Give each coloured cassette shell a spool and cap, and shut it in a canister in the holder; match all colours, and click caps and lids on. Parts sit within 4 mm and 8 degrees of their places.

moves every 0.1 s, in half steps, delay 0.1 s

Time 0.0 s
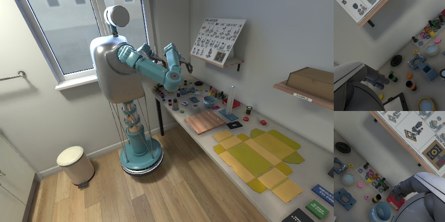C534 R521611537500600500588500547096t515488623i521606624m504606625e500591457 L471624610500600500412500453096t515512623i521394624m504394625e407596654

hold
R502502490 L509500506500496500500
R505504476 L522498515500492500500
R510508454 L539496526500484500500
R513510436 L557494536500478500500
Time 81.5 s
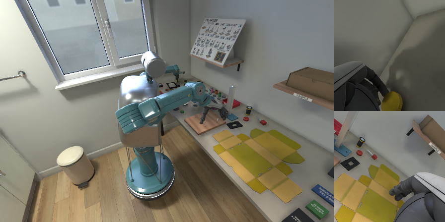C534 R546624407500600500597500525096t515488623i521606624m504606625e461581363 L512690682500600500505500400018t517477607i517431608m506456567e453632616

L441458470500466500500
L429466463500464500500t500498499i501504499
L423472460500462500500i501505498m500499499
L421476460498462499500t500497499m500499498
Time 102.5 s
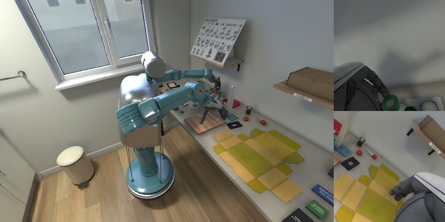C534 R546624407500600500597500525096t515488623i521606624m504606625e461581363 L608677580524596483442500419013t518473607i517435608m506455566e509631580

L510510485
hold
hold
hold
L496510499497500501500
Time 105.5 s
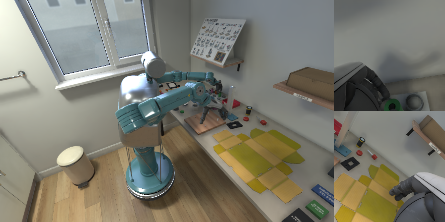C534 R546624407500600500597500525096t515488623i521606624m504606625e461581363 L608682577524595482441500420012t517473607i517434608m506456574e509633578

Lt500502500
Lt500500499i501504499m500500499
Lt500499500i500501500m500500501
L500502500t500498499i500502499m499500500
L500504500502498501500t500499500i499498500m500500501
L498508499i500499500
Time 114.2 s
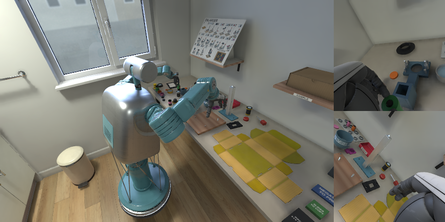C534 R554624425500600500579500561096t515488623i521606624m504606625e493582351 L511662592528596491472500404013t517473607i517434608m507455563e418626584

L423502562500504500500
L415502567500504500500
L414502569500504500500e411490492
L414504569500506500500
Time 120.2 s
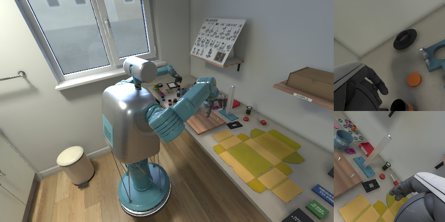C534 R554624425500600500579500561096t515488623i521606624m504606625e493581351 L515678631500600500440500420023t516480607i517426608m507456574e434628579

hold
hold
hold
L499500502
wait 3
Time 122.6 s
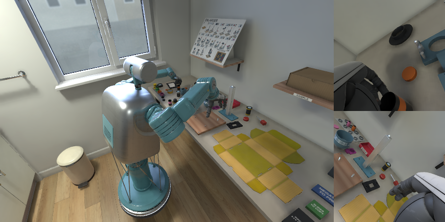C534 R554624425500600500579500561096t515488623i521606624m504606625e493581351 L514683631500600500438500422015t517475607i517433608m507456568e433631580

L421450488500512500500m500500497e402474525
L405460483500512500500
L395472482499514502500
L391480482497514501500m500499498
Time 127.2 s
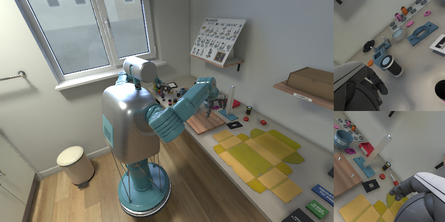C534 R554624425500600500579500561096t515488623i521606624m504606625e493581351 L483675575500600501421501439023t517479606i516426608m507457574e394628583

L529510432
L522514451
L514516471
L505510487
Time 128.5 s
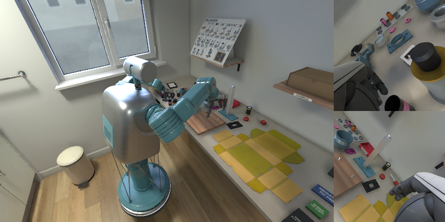C534 R554624425500600500579500561096t515488623i521606624m504606625e493582351 L490683559500600500421500438022t517479606i516427608m507457574e409633584

L500518500
Li500505500
Lt500503500i500501500
Lt500501500i500502499m500500499
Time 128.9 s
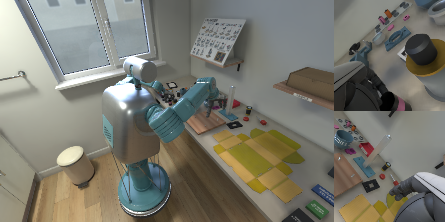C534 R554624425500600500579500561096t515488623i521606624m504606625e493582351 L490686559500600500421500438016t517475606i517432608m507457574e408635584

Lt500498499i500503498m500500497
Lt500495499i500504498
Lm500500497
L500498500t501495499i501505499m500500497
L499484502m500500497
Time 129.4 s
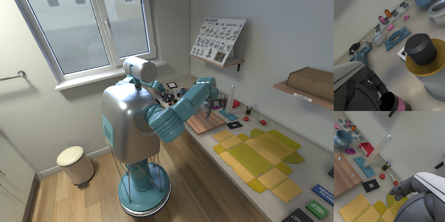C534 R554624425500600500579500561096t515488623i521606624m504606625e493582351 L490686559500600500421500438015t517475606i517432607m507457571e408635584

L496466509i501506499m500500497
L488452530m500500497
L478448554m500500497
L469456578
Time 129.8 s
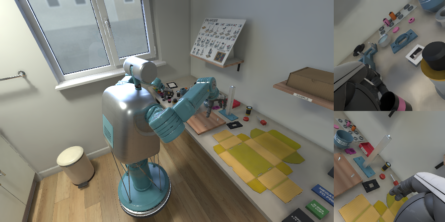C534 R554624425500600500579500561096t515488623i521606624m504606625e493582351 L487677565500600500421500438015t518474606i517433608m507457566e403630584

L463466593499502502500m500500497e423470493
L460478600e427474488
L460488600500500500500
L457496601m500499499
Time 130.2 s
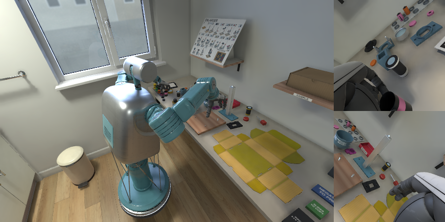C534 R554624425500600500579500561096t515488623i521606624m504606625e493581351 L479672585500600500421500439015t518474606i517433608m507456564e387625582

L458502599
L462508590
L469514576
L478518554
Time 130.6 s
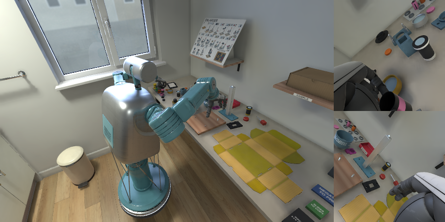C534 R554624425500600500579500561096t515488623i521606624m504606625e493581351 L472673603500600500421500439015t518474606i517433608m507456563e381625580

L487518532
L495512513
hold
hold
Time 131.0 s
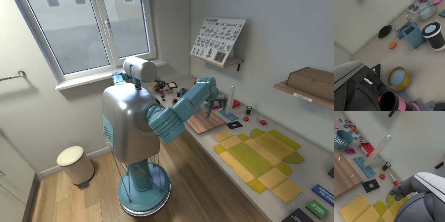C534 R554624425500600500579500561096t515488623i521606624m504606625e493581351 L470676609500600500421500439015t518474606i517433608m507456563e379625579

hold
hold
L500510500
L499520502
L497524501
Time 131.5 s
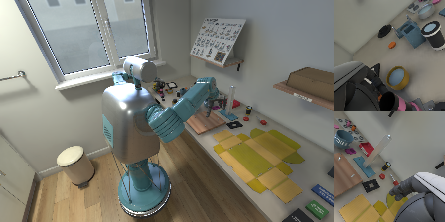C534 R554624425500600500579500561096t515488623i521606624m504606625e493581351 L470678609500600500421500439015t518474606i517433608m507456563e379625579

L500522500
L500522500
L500520500
L500516500
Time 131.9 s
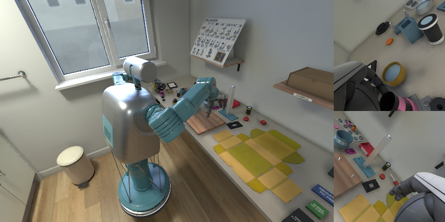C534 R554624425500600500579500561096t515488623i521606624m504606625e493581351 L469683609500600500421500439015t518474606i517433608m507456563e379626579

L501514498
hold
L500502500
hold
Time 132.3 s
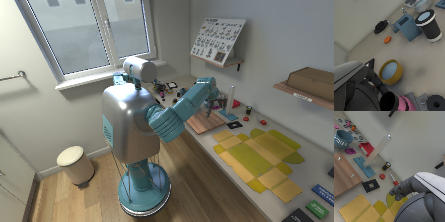C534 R554624425500600500579500561096t515488623i521606624m504606625e493581351 L469685609500600500421500439015t518474606i517432608m507456563e379627579

hold
L500500500t499498499i500503499
L500502500t501500500i500501500
Lt500501500i500499500
L500500500t500502500i500498500
Lt499503500i500498500
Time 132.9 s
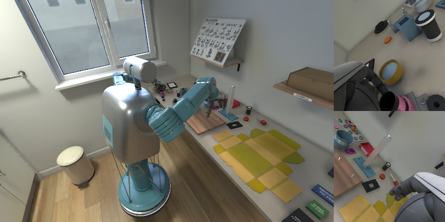C534 R554624425500600500579500561096t515488623i521606624m504606625e493581351 L469685609500600500421500439016t518475606i517432608m507456563e379627579

L500494500t499503500i500497500
L500482500
L501470496m500501505
L509464482m500500506
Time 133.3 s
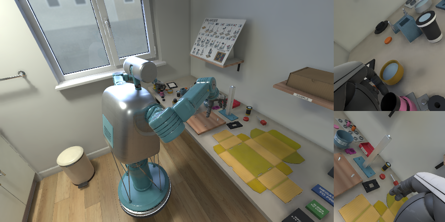C534 R554624425500600500579500561096t515488623i521606624m504606625e493581351 L469683609500600500421500439021t517478606i517428608m507456563e379627579

L521462465t499502500i499497500m500500506
L533456444t499503500m500500506
L539454430500498500500m500501505e528490511
L543452420e540488514
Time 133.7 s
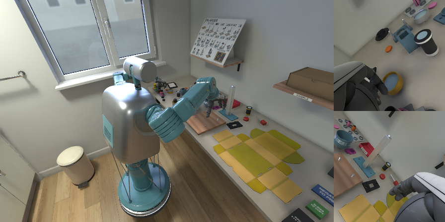C534 R554624425500600500579500561096t515488623i521606624m504606625e493581351 L473675602500600500421500439024t516480606i516426608m507456570e381626580

L546454417500498500500e550490516
L547458415500498500500
L548462414500498500500
L548466412500498500500
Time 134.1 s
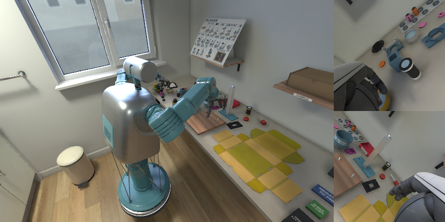C534 R554624425500600500579500561096t515488623i521606624m504606625e493581351 L483665584500600501422501437025t516481606i516425608m507457574e392623583

L549470410
L552474409497498501500e599482501
L552482409497496501500
L552490409
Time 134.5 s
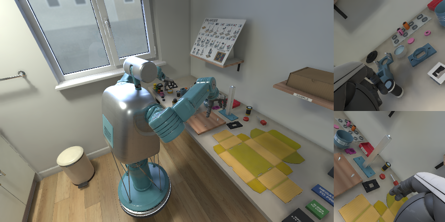C534 R554624425500600500579500561096t515488623i521606624m504606625e493581351 L493658565500600500423500436025t516481606i516425608m507457574e411621585

L550498408500498500500
L550510408
L549526410500498500500e599504462
L545546419e587514460
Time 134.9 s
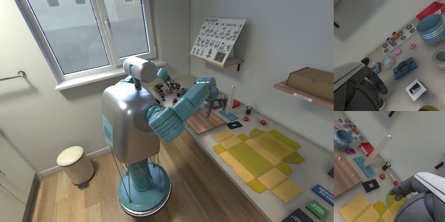C534 R554624425500600500579500561096t515488623i521606624m504606625e493581351 L504658545500600500424500435025t516481606i516425608m507457574e433620580

L540562428e574528461
L531580444500498500500e554544468
L523588460e537550472
L514584476499498497500e518548481
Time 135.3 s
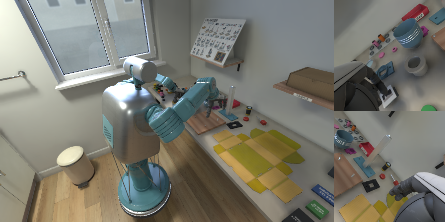C534 R554624425500600500579500561096t515488623i521606624m504606625e493581351 L513671530499600500425500433025t516481606i516425608m507457574e450626571

L508576486e509542489
L502558494
L501540498500500500500
L500520500
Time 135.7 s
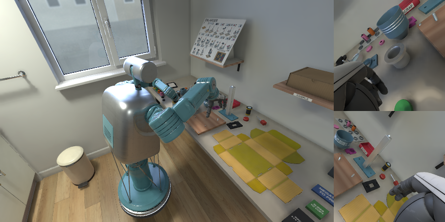C534 R554624425500600500579500561096t515488623i521606624m504606625e493582351 L515687526500600500426500433025t516481606i516425608m507457574e453635568

L500508500
hold
hold
L500508500500498500500
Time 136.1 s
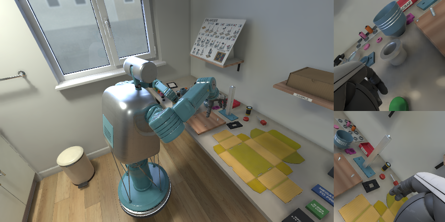C534 R554624425500600500579500561096t515488623i521606624m504606625e493582351 L515689526500600500426500433025t516481606i516425608m507457574e452636568

L499516502
L501524503
L501526503t500497500i500503500
L500522500t501495500i501505500
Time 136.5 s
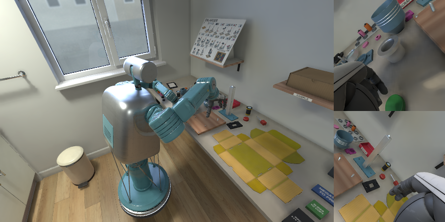C534 R554624425500600500579500561096t515488623i521606624m504606625e493582351 L515694526500600500427500432025t516481606i516426608m507457574e452639568

L500514500i501505500
L500508500i501505500
Lt500503500i500501500
Lt499501499i500502499
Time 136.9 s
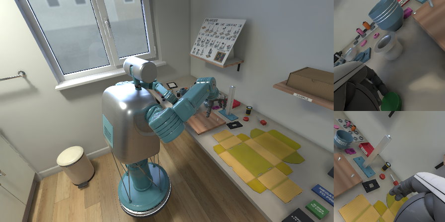C534 R554624425500600500579500561096t515488623i521606624m504606625e493582351 L515695527500600500427500432019t517478607i517430608m507457574e452640567

Lt499498499i500504499m500500498
Lt500496499i501505498m500500497
Lm500500497
L500498500t501495499i501506499m500500497
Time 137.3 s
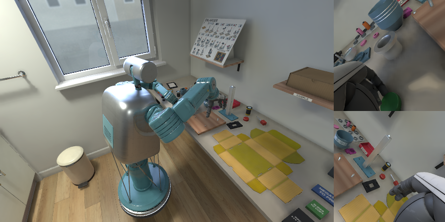C534 R554624425500600500579500561096t515488623i521606624m504606625e493582351 L515696527500600500427500432018t516477606i517432607m507457571e452640567

L500480500m500500497
L499458502500498500500m500500497e503472503
L500434506m500500497e504458506
L502416512500498500500e501452509
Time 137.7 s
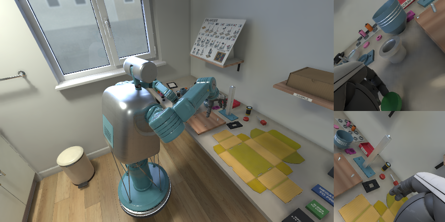C534 R554624425500600500579500561096t515488623i521606624m504606625e493582351 L515690527500600500427500431017t517477606i517431608m507457568e452637568

L503406525500496500500m500500497e492448514
L501400539500496500500
L499402556499496502500
L498412570499496502500m500499498
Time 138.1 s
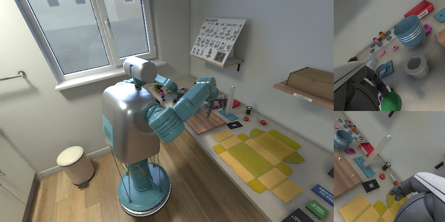C534 R554624425500600500579500561096t515488623i521606624m504606625e493581351 L515669533500600500429500430017t517477607i517431608m507457564e450627571

L494428584500496500500
L490440595
L485456602502496501500e433478531
L479470606e433484527
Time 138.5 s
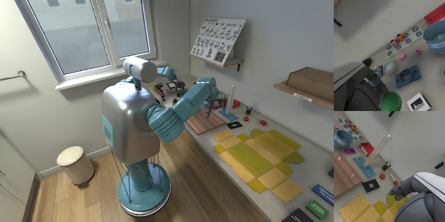C534 R554624425500600500579500561096t515488623i521606624m504606625e493582351 L513654555500600500431500428018t517476607i517431608m507456563e437618579

L472484607500496500500e428496525
L465492609501496498500e426506522
L459502607501496498500e426508518
L456510603500496500500e430510513
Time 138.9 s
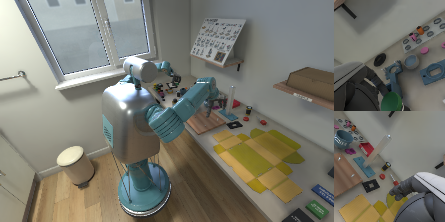C534 R554624425500600500579500561096t515488623i521606624m504606625e493582351 L507651575500600500433500426018t517476607i517431608m507456563e425618582

L453516602500496500500e432510509
L448522598502496501500
L442526595502496501500
L437528591500496500500
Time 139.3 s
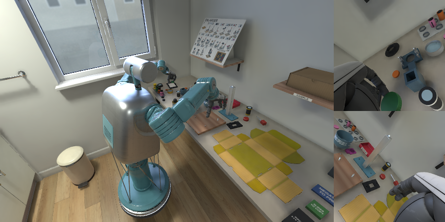C534 R554624425500600500579500561096t515488623i521606624m504606625e493582351 L495656599500600500435500424018t517476607i517431608m507456563e407621585

L433532585
L432536583500496500500
L429538581
L424540575500496500500
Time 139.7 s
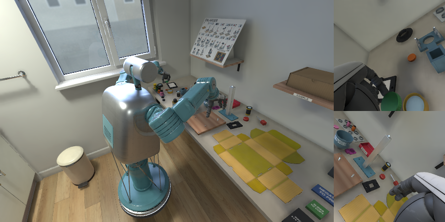C534 R554624425500600500579500561096t515488623i521606624m504606625e493582351 L483662615500600500437500423018t517476607i517431608m507456563e397623584

L422540570500496500500e443502486
L419540567500496500500e448498485
L423538557
L432536546502498501500
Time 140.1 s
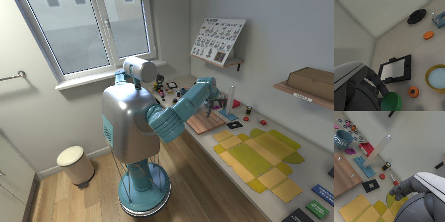C534 R554624425500600500579500561096t515488623i521606624m504606625e493582351 L464672631500600499439499421018t517476607i517431608m507456563e383624581

L451526532502498501500
L467516519500498500500
L481508510t499497498m500499500
hold
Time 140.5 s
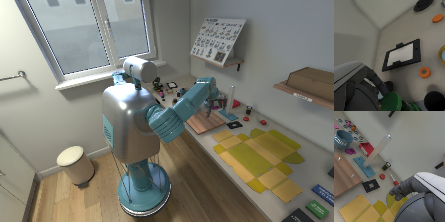C534 R554624425500600500579500561096t515488623i521606624m504606625e493582351 L456676636500600500440500420018t517476607i517431608m507456563e379625579

L500500500
hold
hold
hold
L502512501
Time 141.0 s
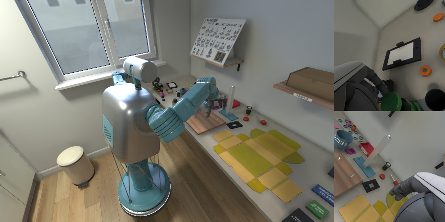C534 R554624425500600500579500561096t515488623i521606624m504606625e493582351 L456676636500600500440500420018t517476606i517431608m507455563e379625579

L504524501501500498500
L504526501
L502522501
L500516500
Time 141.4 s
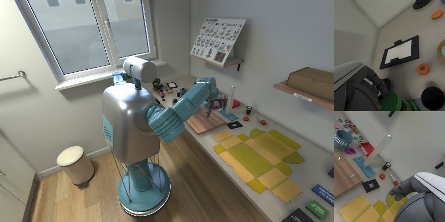C534 R554624425500600500579500561096t515488623i521606624m504606625e493582351 L456680636500600500440500420018t517476606i517431608m507455563e379626579

L500512500
L500510500
L500508500
hold
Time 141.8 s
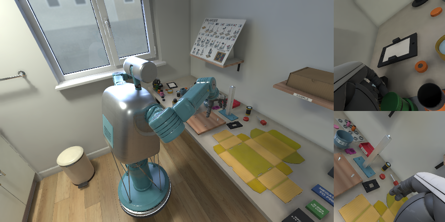C534 R554624425500600500579500561096t515488623i521606624m504606625e493582351 L456683636501600500440500420018t517476606i517431608m507455563e379626579

hold
L500500500t500498500i501504499
Lt500500501i500501500
L502500501t500501500i500499500
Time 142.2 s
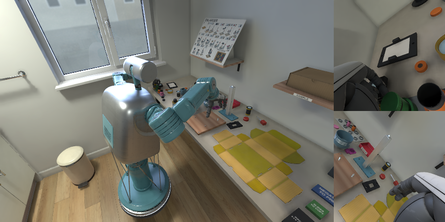C534 R554624425500600500579500561096t515488623i521606624m504606625e493582351 L456683636501600500440501420018t517476607i517431608m507455563e379626579

Lt500502500i500498500
Lt500503500i500498500
L500498500i500498500
L501490498t499502500
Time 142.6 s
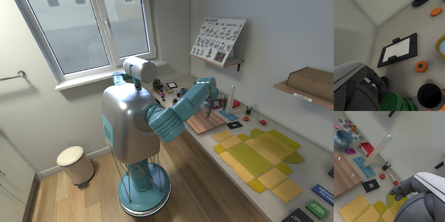C534 R554624425500600500579500561096t515488623i521606624m504606625e493582351 L456683636500600500440500420022t517479607i517429608m507455563e379626579

L499482497t499500499i499498499m500501503
L498484499m500501507
L500490500t501497500i500503500m499501511
Lt501495500i501505500
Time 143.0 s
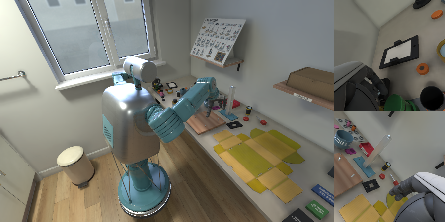C534 R554624425500600500579500561096t515488623i521606624m504606625e493582351 L456680636501600500440501420023t516480606i517427607m507456568e379626579

L500500500
Lt500497500i500504500m500500501
Lt500498500
Lt500498500
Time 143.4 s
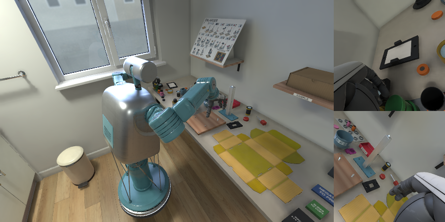C534 R554624425500600500579500561096t515488623i521606624m504606625e493582351 L456680636501600500440501420015t517475606i517432608m506456574e379626579

Lt500501500i500502500
Lt501500500i500501500
L500502500t500499499i500502499
L500506500t500498500i500499500
L498510499499500502500t500499500i500499500
L498512499
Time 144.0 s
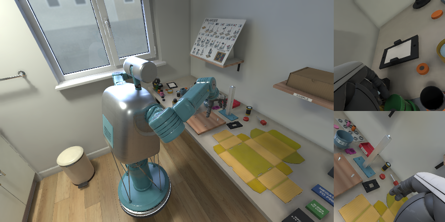C534 R554624425500600500579500561096t515488623i521606624m504606625e493582351 L456680636500600500440500420013t517473606i517434607m506457574e379626579

L498522499
L496534499
L494544498
L493550497i499499502
